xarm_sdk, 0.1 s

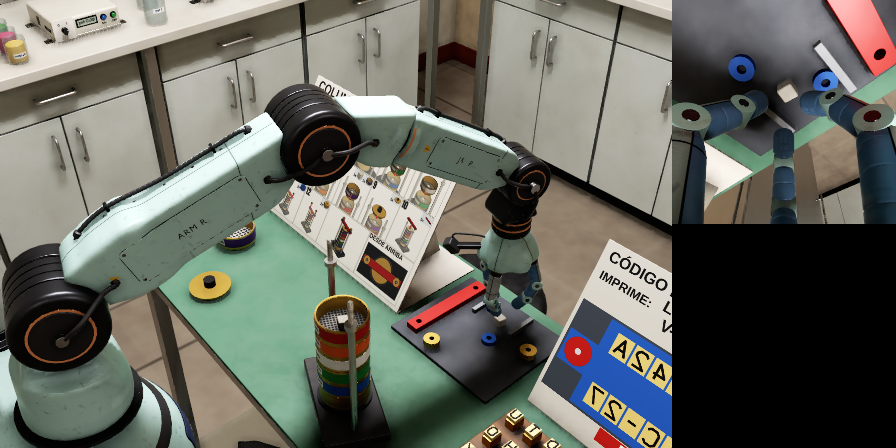R 634 -171 65, 0 -1 -100, 96 30 0, 29, tips 0 -23 147, 19 11 147, -20 11 147. Base. Camera -131 -763 922, 47 65 -59, 79 -61 -4
arm.set_servo_cartesian([633.8, -171.3, 65.2, 179.9, 0.5, 107.2])
arm.set_gripper_position(174)
arm.move_thumb(0.0, -22.6, 146.7)
arm.move_index(19.2, 11.2, 146.8)
arm.move_middle(-19.8, 11.2, 146.9)
base.move(0.0, 0.0, 0.0)

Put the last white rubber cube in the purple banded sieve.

arm.set_servo_cartesian([634.8, -169.6, 61.5, 179.9, 0.5, 115.4])
arm.set_gripper_position(178)
arm.move_thumb(0.0, -23.2, 147.0)
arm.move_index(19.5, 11.5, 146.9)
arm.move_middle(-20.3, 11.4, 147.0)
base.move(-0.1, 0.1, 0.0)
